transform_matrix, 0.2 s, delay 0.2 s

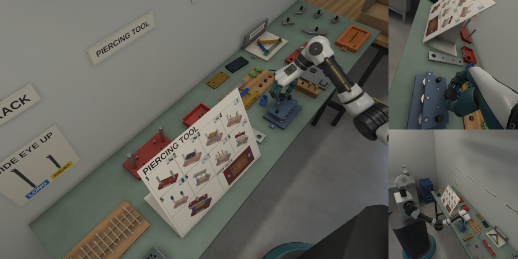R 548 -424 92, -1 0 -100, 56 83 0, 25, tips 15 27 124, 24 67 125, 6 67 125, -11 43 56, -22 42 51. Base. Camera 384 379 917, 35 -46 -82, -81 -58 -2
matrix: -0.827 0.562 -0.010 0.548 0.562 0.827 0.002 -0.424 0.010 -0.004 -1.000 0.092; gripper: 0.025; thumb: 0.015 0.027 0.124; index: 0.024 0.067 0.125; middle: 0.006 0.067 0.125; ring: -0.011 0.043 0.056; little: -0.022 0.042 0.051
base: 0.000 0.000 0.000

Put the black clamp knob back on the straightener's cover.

matrix: -0.827 0.562 -0.010 0.548 0.562 0.827 0.002 -0.423 0.010 -0.004 -1.000 0.085; gripper: 0.010; thumb: 0.018 0.053 0.115; index: 0.022 0.054 0.121; middle: 0.006 0.054 0.120; ring: -0.011 0.044 0.056
